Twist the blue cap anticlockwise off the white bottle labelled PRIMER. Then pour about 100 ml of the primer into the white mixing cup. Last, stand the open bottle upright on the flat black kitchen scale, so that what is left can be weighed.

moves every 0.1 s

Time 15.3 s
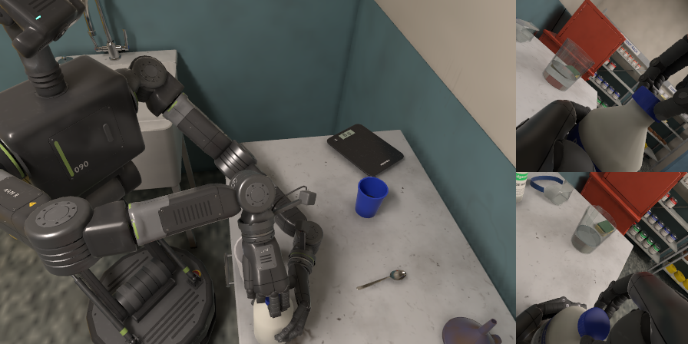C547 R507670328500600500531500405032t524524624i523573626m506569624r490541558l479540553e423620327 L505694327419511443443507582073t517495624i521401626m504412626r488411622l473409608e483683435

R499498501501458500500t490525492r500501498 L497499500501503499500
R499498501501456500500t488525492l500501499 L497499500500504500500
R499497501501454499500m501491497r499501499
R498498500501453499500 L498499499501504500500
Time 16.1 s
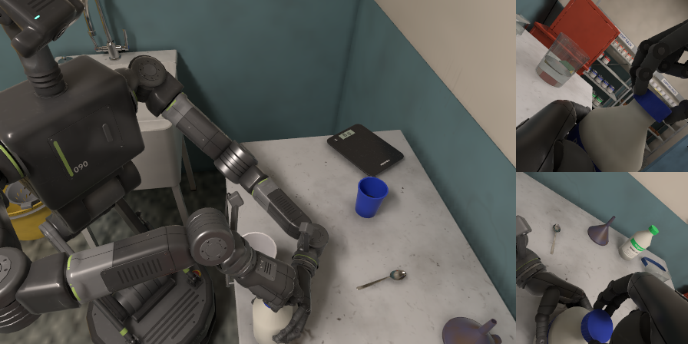C547 R507669328500600500599500489032t511524624i524571625m506572625r489543556l478542551e407625309 L505694327415511449449507586073t516495624i521401626m504412626r488411622l473409608e483680431

hold
R498498500500496500500
hold
hold
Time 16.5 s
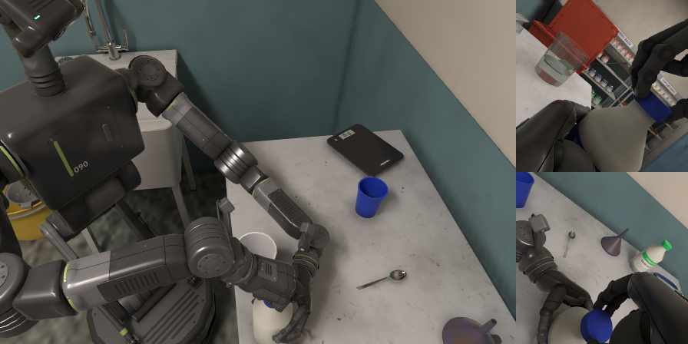C547 R507669328500600500600500501033t513524624i524571625m506571625r489543556l478542551e406627308 L505694327414511449450507586073t515495624i521401626m504412626r488411622l473409608e484679430

R499498501
hold
hold
R499497502
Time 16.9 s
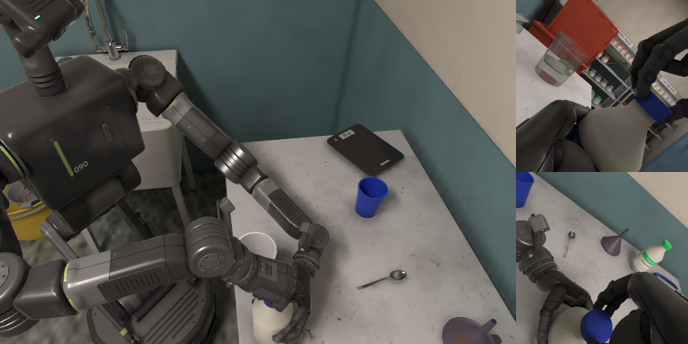C547 R507669328500600500600500500033t513524624i524571625m506571625r489543556l478542551e407627308 L505694327414511449450507586073t515495624i521401626m504412626r488411622l473409608e484679430

Rt504526491
hold
hold
Rt502513497i499493499m500494498
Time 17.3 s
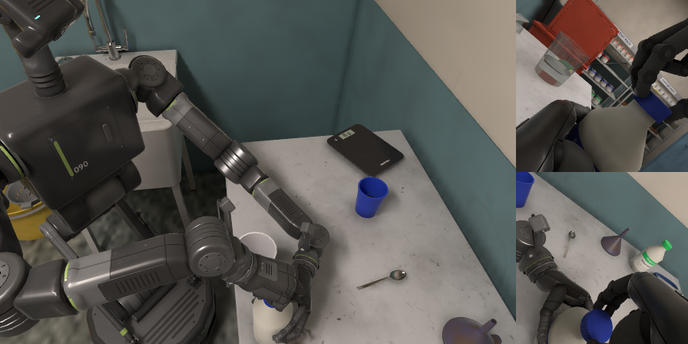C547 R507669329500600500600500500033t513524624i524571625m506572625r489543556l478542551e407627308 L505694327414511449450507586073t515495624i521401626m504412626r488411622l473409608e484680430

Rt499500500i500499500m500499500
Rt500499500i500501500m500501500
Rt500499500i500502500m500502500
Rt500499500i500502500m500502500 Lt500467496i501509502
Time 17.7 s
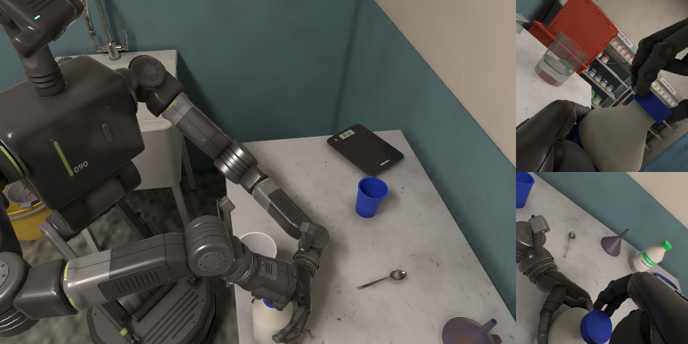C547 R507669329500600500600500500037t513521624i525573625m505574625r489543556l478542551e407627308 L505694327414511449450507586073t515495624i521401626m504412626r488411622l473409608e484680430

Rt500498500i500503500m500502500
Rt501494500i500504500m500505500r500498504l500499502
Rt502495500i499503500r500499503l501498505
Rt502497500m501502500r500498507l500499504
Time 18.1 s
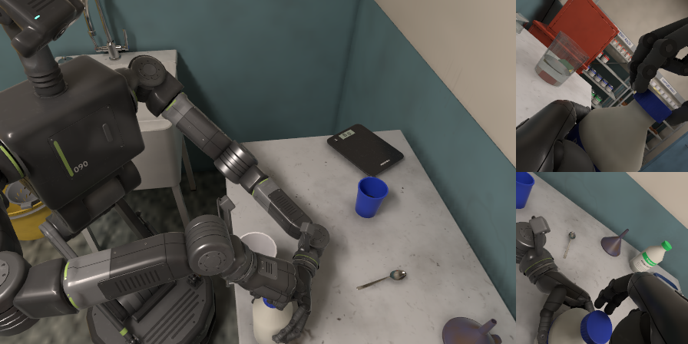C547 R507669329500600500600500500046t514516624i524577625m506578625r490542558l478540553e407626308 L505694327414511449450507586073t515495624i521401626m504412626r488411622l473409608e484679430

Rm501499500r500500504
R499500500500505500500r500500504l500500502
R499499500500515500500r500500502
R499499501500527500500r500500502l501500502
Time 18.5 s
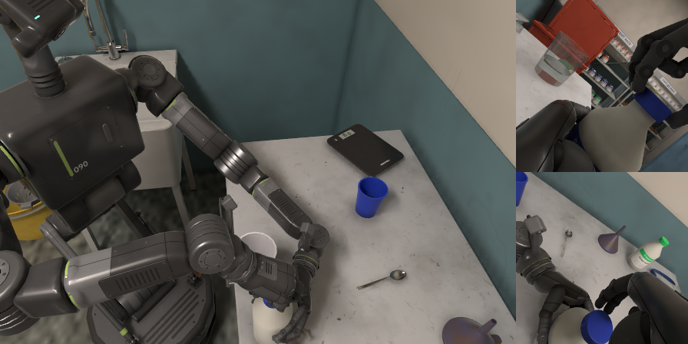C547 R507669329500600500600500493046t515516624i524577625m507577625r490541563l478540557e407626309 L505694327414511449450507586073t516495624i521401626m504412626r488411622l473409608e484679430

R499498501500538500500r500500502
R499499501500545500500l501500502
R499499501500549500500r500499501
R499499501500549500500
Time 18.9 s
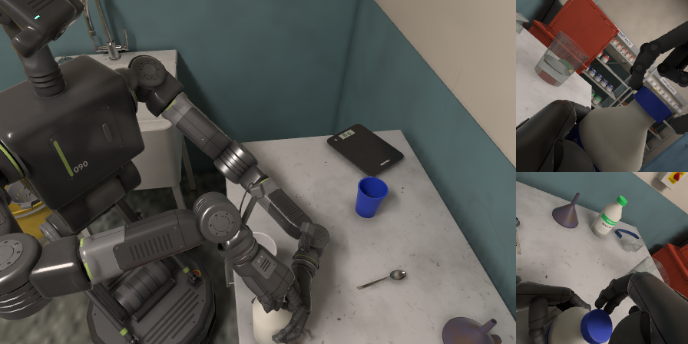C547 R507669329500600501581500442046t515516624i524577625m507577625r490541565l479540559e412621314 L505694327414511449450507586073t516495624i521401626m504412626r488411622l473409608e484679430

R499498501499549500500r500499501l500499501
R499498500499549501500
R499499501500549501500
R499499501500545501500
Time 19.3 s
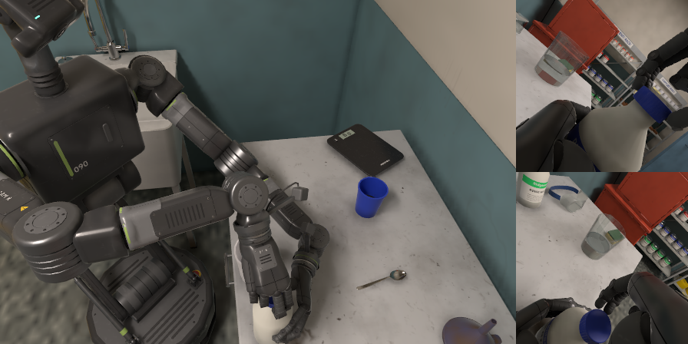C547 R507669329500600500530500405046t515516624i524577625m507577625r490540566l478539560e423619328 L505694327414511449450507586073t516495624i521401626m504412626r488411622l473409608e484679430

R498500501500537500500
R498499501499525500500
R497499500500512500500
hold
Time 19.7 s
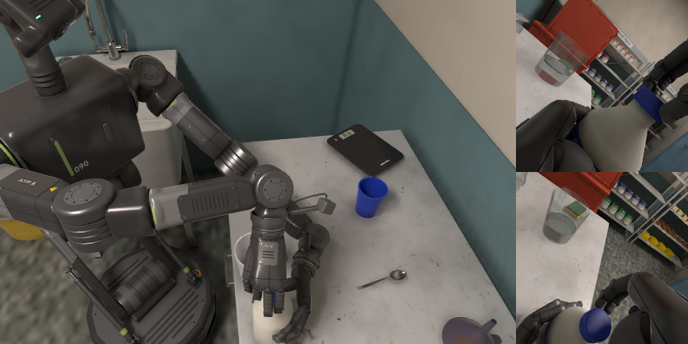C547 R507669329500600500493500400046t515516624i524577625m507577625r490540566l478539560e430621340 L505694327414511449450507586073t515495624i521401626m504412626r488411622l473409608e483679430

hold
R499499500500500500500
Lt501467496i500509502l499501501
hold
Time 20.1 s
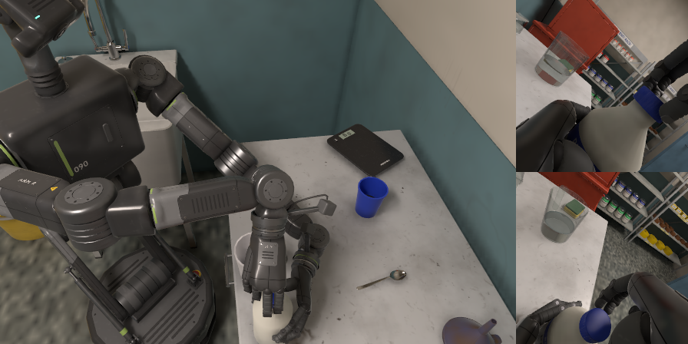C547 R507669329500600501493501400046t515516624i524577625m507577625r490540566l478539560e430621341 L505694327414511449450507586073t516495624i521401626m504412626r488411622l473408608e484679430

Rt500503500i500497500m500498500
Rt500508500i500492500m500492500
Rt500512500i500488500m500488500
Rt500511500i500501500m500489500
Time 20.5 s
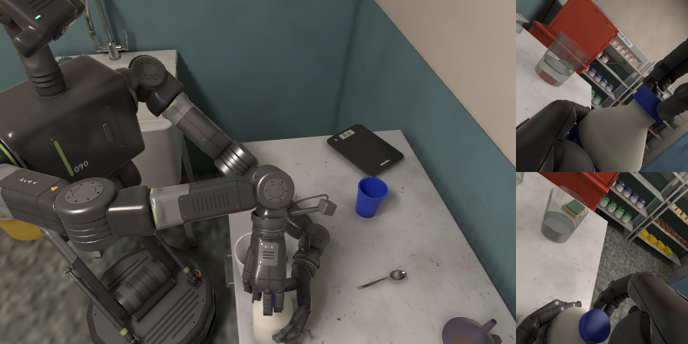C547 R507669329500600500492500400036t515521624i524572626m507572626r490540566l478539560e430621341 L505694327414511449450507586074t516495624i521401626m504412626r488411622l472407608e484679430

Rt500502499i500498499m500499499
Rt501511497i499494498m499497497r500500497l501500498
Rt501514496i499491498m499494497
R498499500t501513497r500500497l501501497
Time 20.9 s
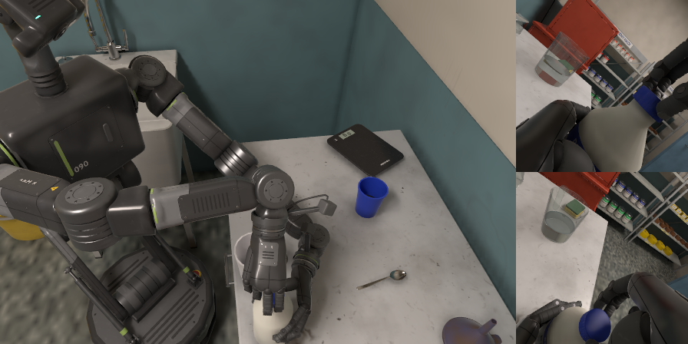C547 R507669329500600500493500400034t515523624i524573625m506572625r490540564l479539558e430621341 L505694327414511449450507586074t516495624i521401626m504412626r488411622l472407608e484679430

R498498500500498500500t501513497i499490498m500492498r500500497l501501497 Li500508502l501503501
R498498500500490500500t501513497
R498498500500479500500t501514497m500492498r500500497l500500498 L498499500501501499500
R498498499500467500500r500500497l500500498 L498498499501502499500
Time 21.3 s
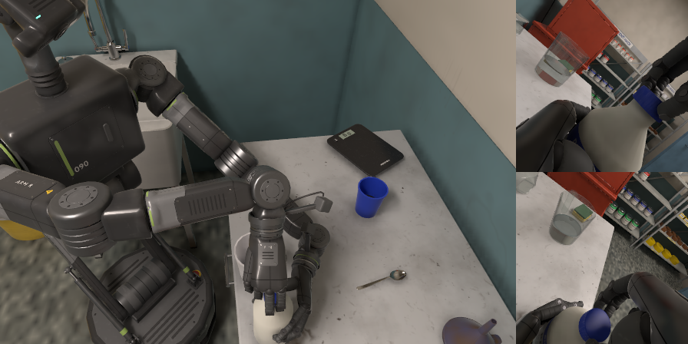C547 R507669329500600500505500400034t515523624i524572625m506571625r490540561l479540555e428620336 L505694327414511450450507586074t516495624i521399626m504412626r488411622l472407608e484679430

R498498499500458500500l500500498 L498498499501503500500
R498498500500453499500t501513497r500501497l500501498 L498498499501503500500
R498498501501451499500l500501498
R498498501501451499500 L498498500501502499500
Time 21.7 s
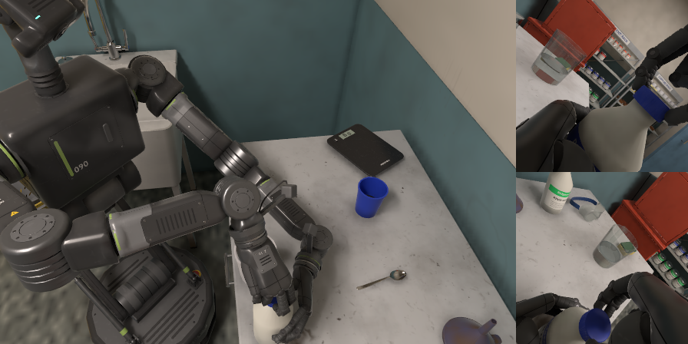C547 R507669329500600500560500420034t515523624i524572625m506571625r490541558l478541553e417618320 L505694327413511452453507588074t516495624i521400626m504412626r488411622l472408608e484677427

R499498501501451500500 L498498500501503500500
R499498501500452500500r500501499l500501499 L498498500501503500500
R499498501500453499500 L498498499501503500500
R499498501500459499500t501515497r500501499 Lt500467496l502502501
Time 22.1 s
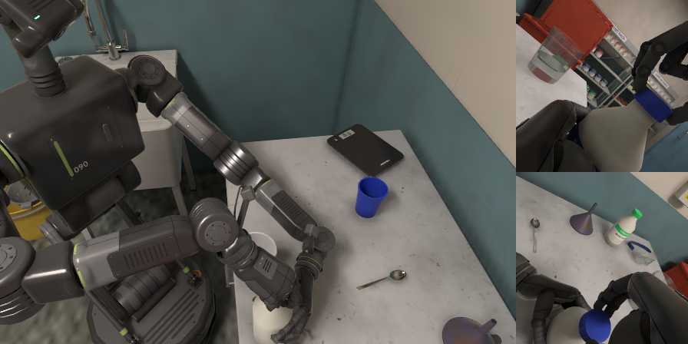C547 R507669329499600500596500471034t515523624i524572625m506571625r490542557l478542551e408622310 L505694327411511455456507589074t516495624i521400626m504413626r488411622l472408608e484675424

R499498501501468499500r500501499 L499498500501502499500
R499498502501481500500t502517496i498490498m501492497
Rt503519495i498489498m501491497 Lt500466496m500514498r500504500l501503501
Rt503520495i498488498
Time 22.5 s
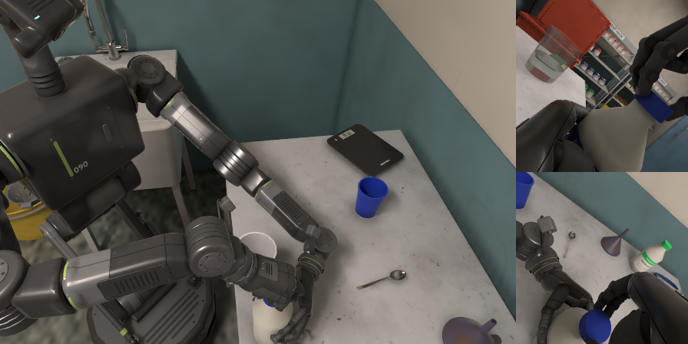C547 R507669328500600500600500501034t514522624i523571625m506571625r490542556l478542551e407625308 L505694327411511457457508590074t516496624i521401626m504413626r488412622l473408608e484673422

Rm500491497
hold
Rt501511498i500494499m500495499
Rt501500500i500500499m501500500
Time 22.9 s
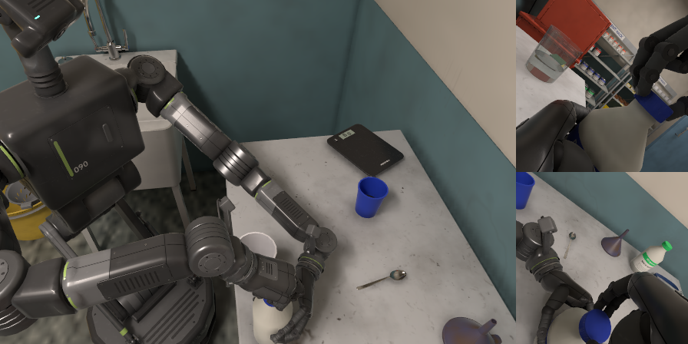C547 R507669329500600501600500501034t514522624i523571626m506571625r490542556l478542551e407625308 L505694327411511457457508590074t516496624i521401626m505413626r488411622l473408608e484673422

Rt500499500i500501500m500501500
Rt500499500i500502500m500502500
Rt500499500i500502500m500502500
Rt501498500i500503500m500502500
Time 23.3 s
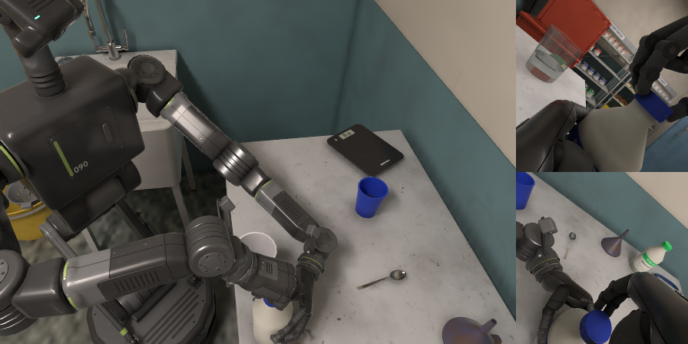C547 R507669329500600501600500501039t513520624i524574626m506573625r490542556l478542551e407625308 L505694327411511457457507590074t516496624i521400626m505413626r488411622l473408608e484673422

Rt501496500i500504500m500504500r500500503l501498502
Rr500499504l500499503
Rr500497504l501498506
Rr500499505
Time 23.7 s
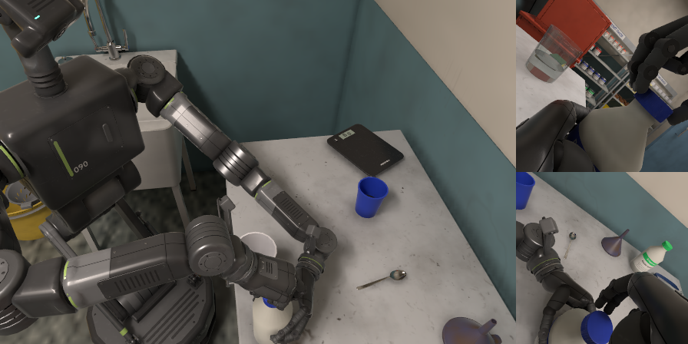C547 R507669329500600501600500501046t514516624i524577626m506577625r490541560l478540554e407625308 L505694327411511457457507590074t516496624i521400626m505413626r488411622l473408608e484672422

R499499500500505500500l500500503
R499499500500515500500r500500504l500500502
R499499501499527500500l500500502
R499499501499539500500t501500500r500500502
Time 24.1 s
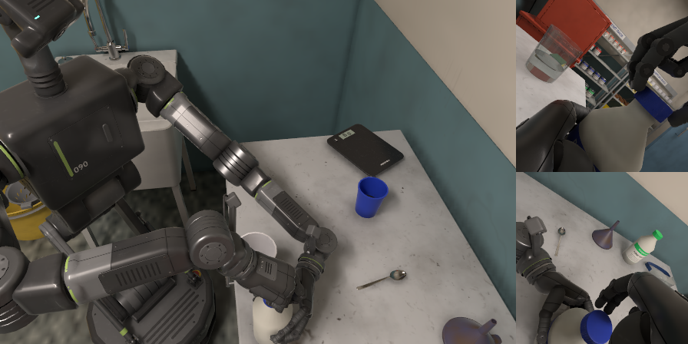C547 R507669329500600501599500483046t514516624i524577626m506577625r490540565l478540558e407623309 L505694327411512457457507590074t516496624i521400626m505413626r488411622l473408608e484672422

R499499502500545500500
R499498501500548500500r500500501
R499498501500549500500
R499499500499549500500
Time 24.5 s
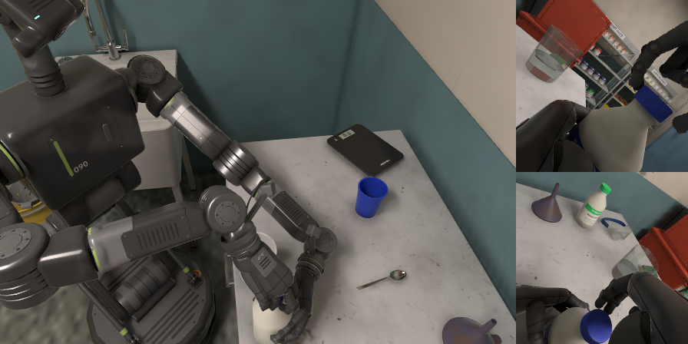C547 R507669329500600501571500429046t515516624i524577626m506577625r490540566l478540559e415618317 L505694327411511457457507590074t516496624i521400626m505413626r488411622l473408608e484672422

R499499500499548500500e532503539
R499498500500548501500e534512544
R499499501500544501500
R498500502500538501500
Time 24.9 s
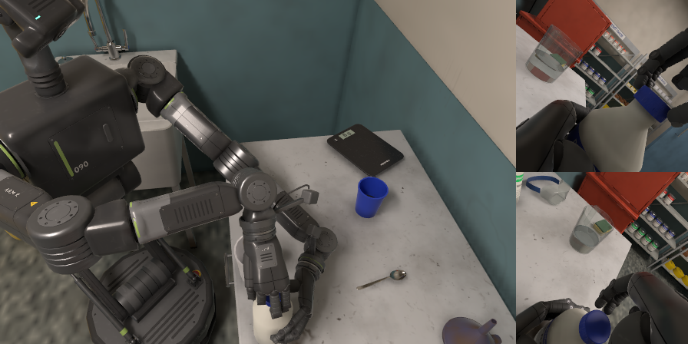C547 R507668329500600501516500401046t515516624i524577626m506577625r490540566l478540559e426621332 L505694327411511457457507590074t516496624i521400626m505413626r488411622l473408608e484673422

R497500501500526500500 L498499500
R497499501500513500500
hold
hold
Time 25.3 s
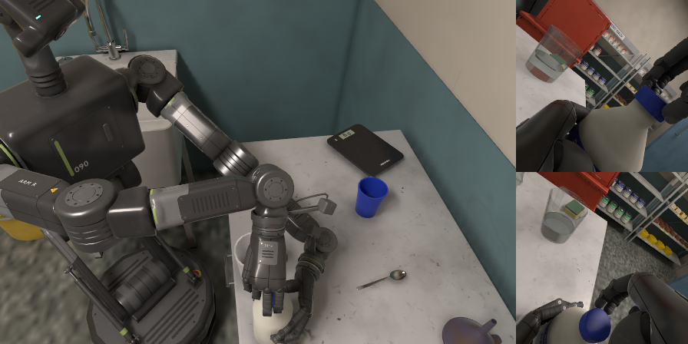C547 R507669329500600500492500400046t515516624i524577626m506577625r490540566l478540559e430622340 L505694327411511457457507590074t516496624i521400626m505413626r488411622l473408608e484672422

hold
hold
hold
R498500499
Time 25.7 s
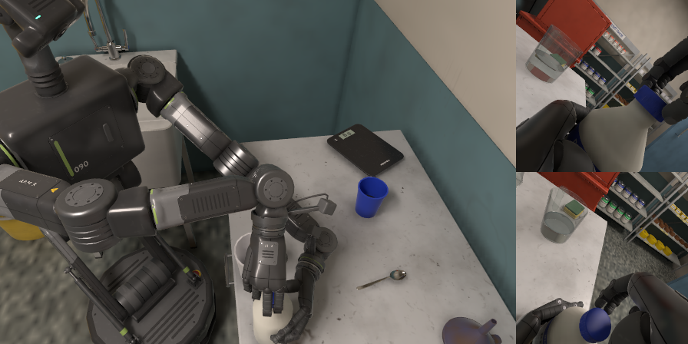C547 R507669329500600500492500400046t515516624i524577626m506577625r490540566l478540559e430622341 L505694327411512457457507590074t516496624i521400626m505413626r488411622l473408608e484672422

R498500498
Lt498465496i501508502m499514498l500502501
hold
hold
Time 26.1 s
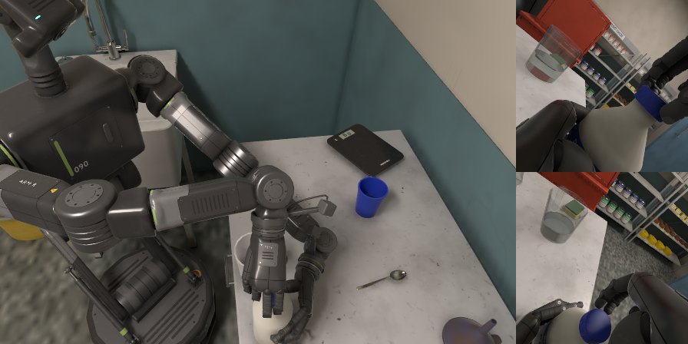C547 R507669329500600500492500400046t515516624i524577626m506577625r490540566l478540559e430622340 L505694327411511457457507590075t516496624i521399626m504413626r488411622l472408608e484672422

Rt500503500i500497500m500497500
R498498500500498500500t500508500i500491500m500491500
R498498500500490500500t500512500i500488500m500488500
R498498500500479500500t500511500i500489500m500489500
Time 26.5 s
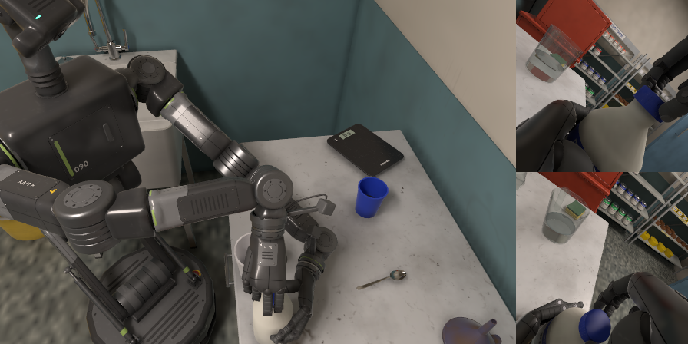C547 R507669329500600500497500400036t515521625i524572626m506571626r490540566l478540559e430622339 L505694327410511457457507590075t516496624i521399626m504413626r488411622l472408608e484672422

R499498499500466500500t500503499i500498499m500499499
R498498500501457500500t500512497i499495498m500496497r500500498l501500498
R498499500501453500500t501521494i498491497m500493496r500500497
R498498500501452499500t501521494i498489497m500491496l501500497e470505460
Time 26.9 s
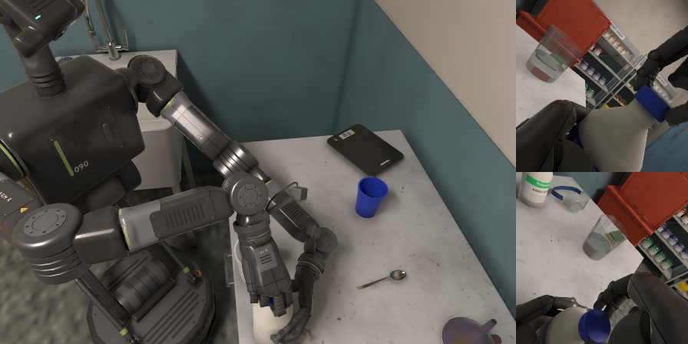C547 R507669328499600500547500412034t516522624i524572626m506571625r490540564l479540558e420620323 L505694327411511457457507590075t516496624i521399626m504413626r488411622l472408608e484673422

R499498501500452499500t501521494i499487497m500488496r500500497
R499498501501451499500i499486497r500500497l500500498
R499497501501450500500t500521495l500500498
R498497501501452500500r500500497l500500498
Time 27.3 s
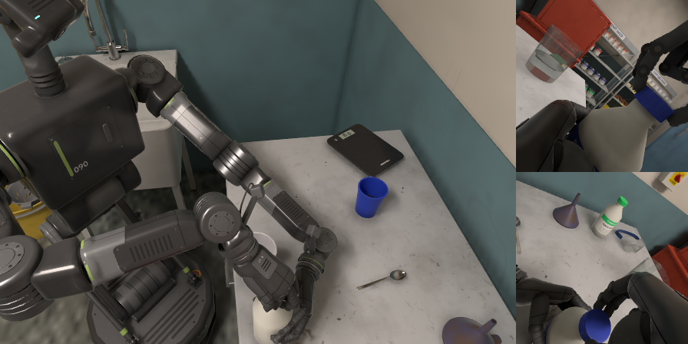C547 R507669328499600500590501457033t516522624i524571626m506571625r490540561l479540555e410623312 L505694327411511457457507590075t516496624i521399626m504413626r488411622l472408608e484672422

R499497501500459499500
R499497501500468499500t502522494i498488497m499489497r500501497l500501498
R499496500500482500500
R499493500501492500500 Ll501501500
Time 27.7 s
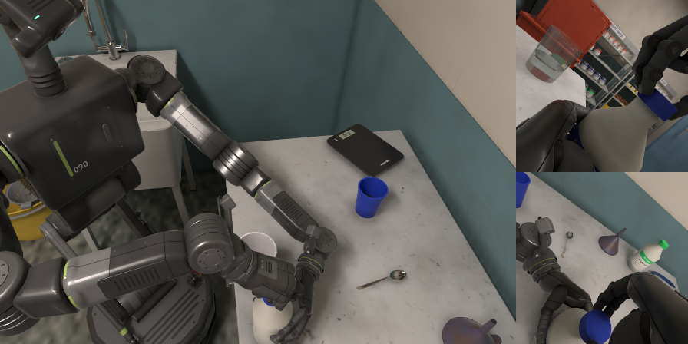C547 R507668328500600500600500500033t514522624i523570626m506570625r491541558l479540553e407627308 L505694327411511457457507590075t516496624i521399626m504413626r488411622l472408608e484672422

R499493501t504522494r499501498l500501498
hold
hold
Rt502522494i499488497r500502499
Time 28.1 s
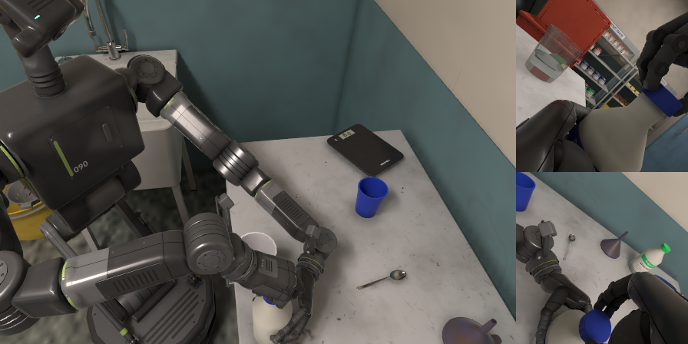C547 R507666328500600501600500502033t515522624i523571626m506570625r490541556l478541551e407626308 L505694327410511457457507590075t515496624i521399626m504413626r488411622l473409608e484672422

L499499501
hold
hold
hold
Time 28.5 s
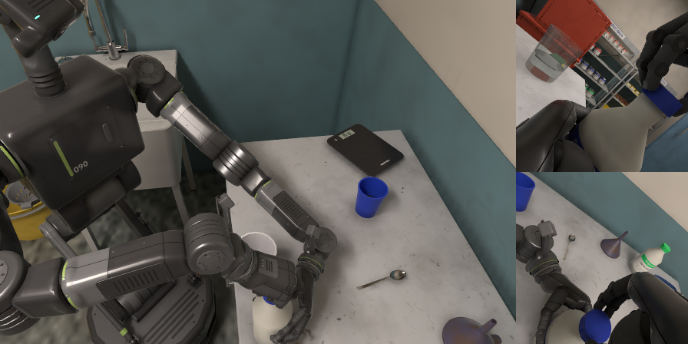C547 R507666328500600501600500502033t515522624i524571626m506570625r490543556l478541551e407626308 L505694327411511457457507590075t515496624i521399626m504413626r488411622l473409608e484672422

hold
hold
Lt500465496r500505501
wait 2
R499496501 Lr500504500l499500500
R498492501 L499498501
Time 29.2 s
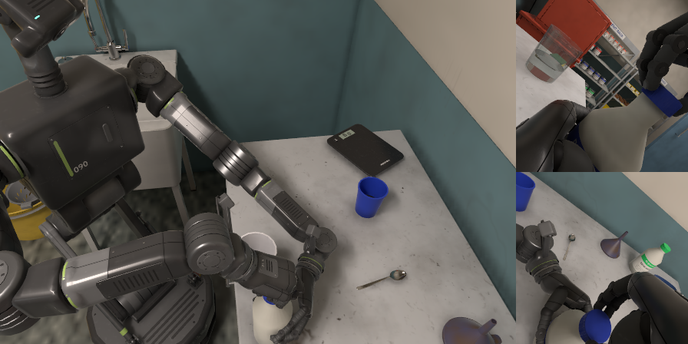C547 R507666329500600501600500502033t515522624i524571626m506570625r490543556l478541551e407626309 L505694327411511457457507590075t515496624i521399626m504413626r488411623l473409608e484672422

R495485503500502500500 L501496503500499499500
R491481504500504500500 L504492507500498497500t501465496r500503500
R485481507499507500500 L509485514500496494500
R480485509500509500500 L514478520499493491500
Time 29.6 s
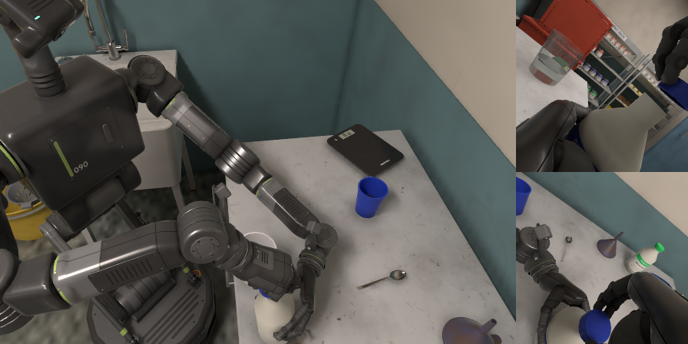C547 R504660330500600500600500497033t515522624i524571626m506570625r490543556l478541551e405622308 L507692329412514455455508589075t514495624i521399626m503413626r487411622l472408608e485675428

R476489512500510500500 L519470527499491489500e516507548
R474492512500511500500 L523465532499489487500e517501552
R472495513500512500500 L526462535499488486500e516496551
R470498513500514501500 L527461536498488485500e513493548
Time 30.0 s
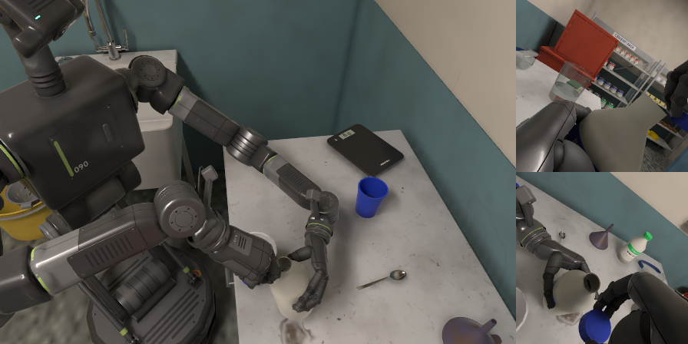C547 R495657334501600500598499482033t515522624i524571626m506570625r490543556l478541551e399619304 L516681340422527443446517582075t514495624i521399626m503413626r487411622l472408608e491677448

R469504514501514501500 L528461537498488484500t504465496i500509502e512489545
R469508514500514501500 L526463535498488484500e509487542
R469514513500514501500 L522469534498487485500
R469515513500514500500 L517479533498487485500
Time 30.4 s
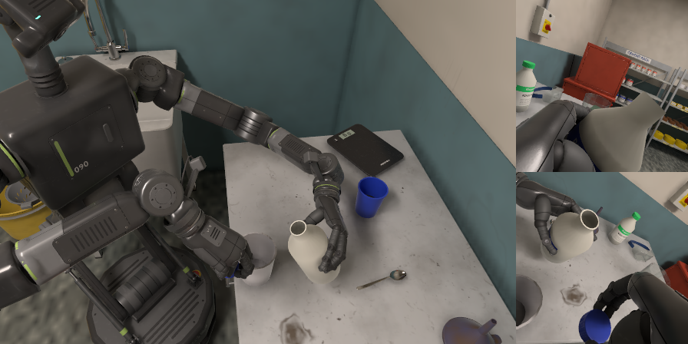C547 R484660339500600500593500464033t515522624i524571626m506570625r490543556l478541551e395617302 L527669353440540430437531572074t516495624i521400626m503412626r487411622l472408608e495673465

R470517513501513500500 L510495531499488485500
R469519513501513500500 L503509528499488485500
R471519512500512501500 L495525525499489486500t501466496i500509502
R474517512500511501500 L489535522499489487500
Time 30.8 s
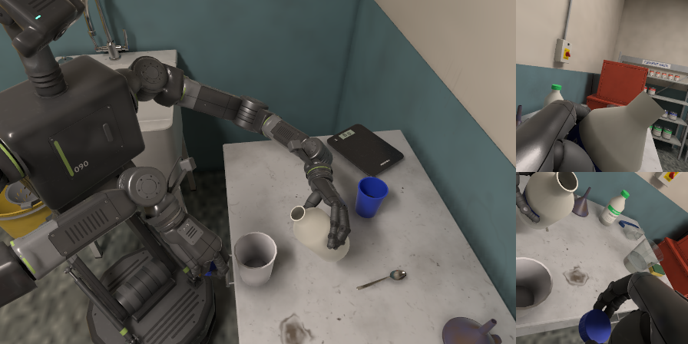C547 R473668344500600501586500448033t515522624i524571626m506570625r490543556l478541551e394618301 L530671364461548422434544560074t516495624i520400626m503412626r487411623l472408608e491675480

R479513510500510501500 L488537519499491488500
R482511508500508501500 L489531515499493490500
R486508505500506500500 L492521510500495493500
R489506504500504500500 L494513506500497495500e492505509
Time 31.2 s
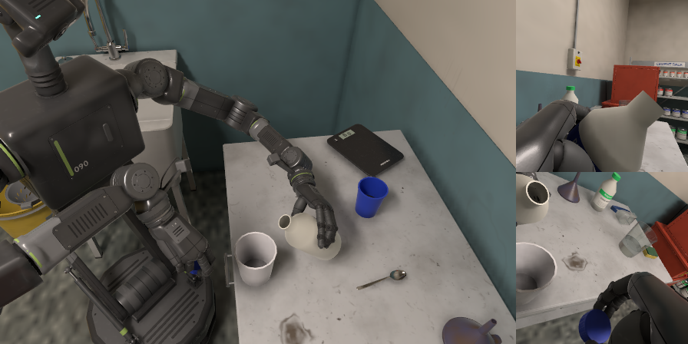C547 R466672348500600501579501439033t515522624i524571626m506570625r490543556l478541551e395620301 L527685370476551418434553553074t516495624i520400626m503413626r487411623l472409608e483682488

R493503502 L496505503e497501505
hold
hold
Lt500466496i501508502
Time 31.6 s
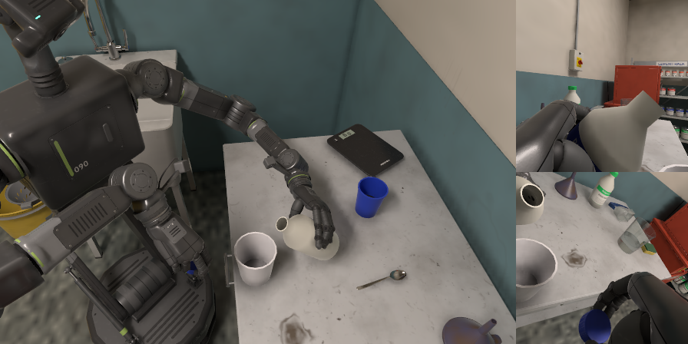C547 R465674348500600501578501438033t515522624i524571626m506570625r490543556l478541551e395620301 L527686371478552417435555552074t516495624i520400626m503413626r487411623l472409608e482682489

R498499500
hold
hold
R498499499500501500500
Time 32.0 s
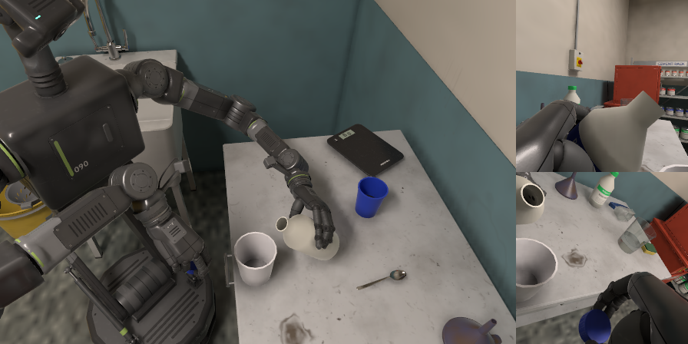C547 R464674348500600501578501438033t515522624i524571626m506570625r490543556l478541551e395620301 L527686371478552417435555552074t516495624i520400626m503413626r487411623l472409608e482682489

hold
hold
R498499500
hold
Lt499466496m501514497
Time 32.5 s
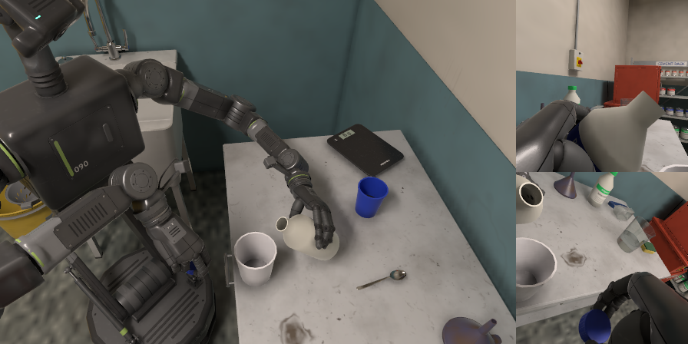C547 R464674348500600501578501437033t515522624i524571626m506570625r490543556l478541551e395620301 L527686371478552417435555552074t516495624i520400626m503413626r487411623l472409608e482682489

L498498500501499498500
L497497499501499496500
L494495499502500492500
L491493498503501487500
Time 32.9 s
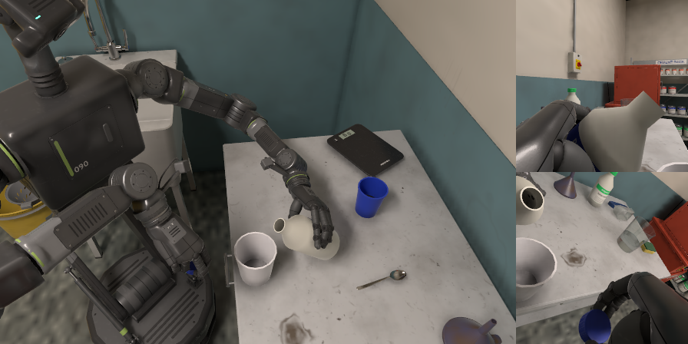C547 R464674348500600501578501437033t515522624i524571626m506570625r490543556l478541551e395620301 L526686371481554418438558553074t515495624i520400626m504412626r487411622l472408608e482681490

L489491498504500483500
L488491497505500481500
L490491498505500480500
L492493499505501480500
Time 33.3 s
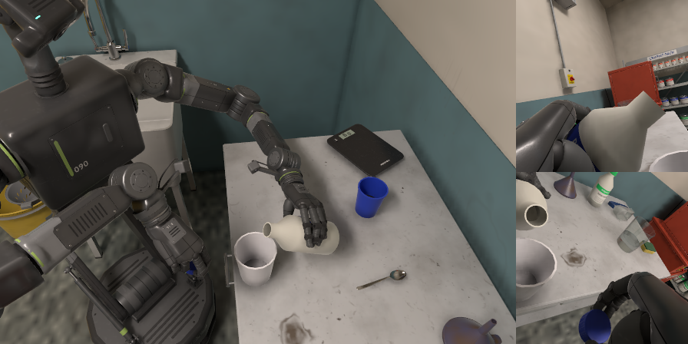C547 R464674348500600501578501437033t515522624i524571626m506570625r490543556l478541551e395620301 L523684370496562422454568557074t515495624i520400626m504412626r487411622l472408608e485676493

L495494499505501480500e500499501
L498495500505500480500e497505499
L500496500504500482500e497505499
L500497501504500484500e499502500
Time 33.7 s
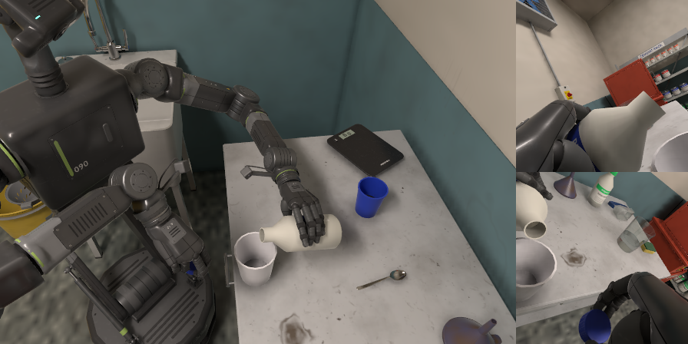C547 R464674348500600501578501437033t515522624i524571626m506570625r490543556l478541551e395620301 L523683370511566426471574561074t515495624i520400626m504412626r487411622l472408608e485676493

L500497500503500486500t502464495i500519503r500502499l500504501
L499497500503500488500
L498497500503500490500
L498496500502500491500r501504500
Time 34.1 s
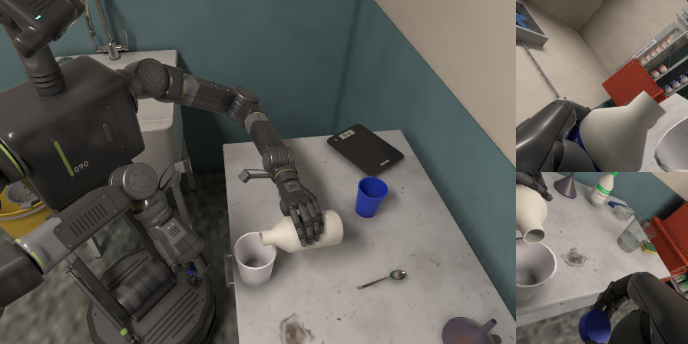C547 R464674348500600501578501437033t515522624i524571626m506570625r490543556l478541551e395620301 L524683370521566428482575564073t517495624i520402626m504413626r487411622l472410609e485677493

L498497500502500493500
L498496500501500495500
L498497500501500497500
hold
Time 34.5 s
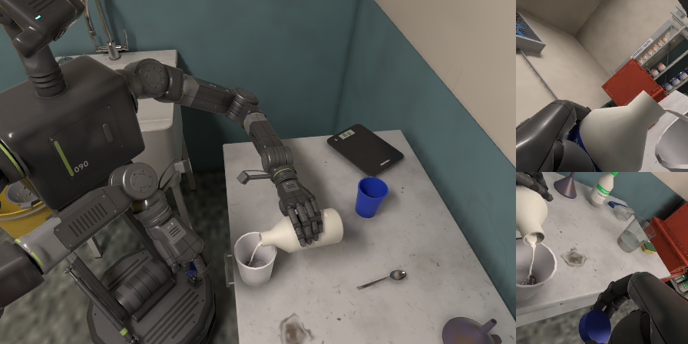C547 R464674348500600501578501437033t515522624i524571626m506570625r490543556l478541551e395620301 L524683370525566429487575565073t517495624i520402626m504413625r488412622l472411609e484678493

hold
hold
hold
hold
